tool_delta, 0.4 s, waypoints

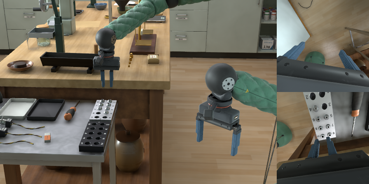R -141 675 1707, 0 100 0, -100 0 6, 24. L 229 622 1081, 0 100 0, -73 0 69, 110. Camera 797, 0 39 92, 100 1 0

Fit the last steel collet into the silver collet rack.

R506502485500500500536 L500501500
